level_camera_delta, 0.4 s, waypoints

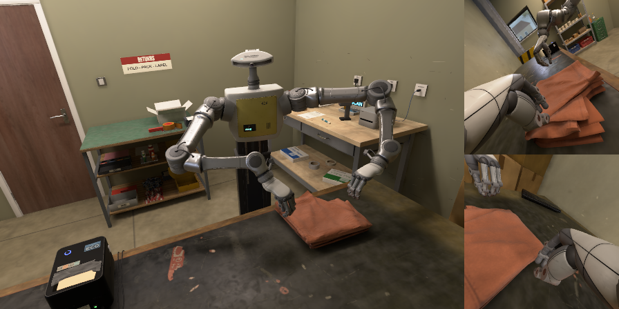R 167 650 840, 13 99 2, 67 -7 -74, 8, tips 17 39 134, 24 63 135, 7 63 135, -11 63 132. L 473 650 921, -27 96 -11, 82 28 50, 8, tips 17 -38 134, 25 -63 135, 6 -63 136, -11 -64 132. Base. Camera 768, -3 42 91, 100 8 0

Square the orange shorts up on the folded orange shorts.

R534500544500500500501t500500500i500500500m500500500r500500500 L513505513495502506504t500502500i500498501m500498500r500501500 B500500500
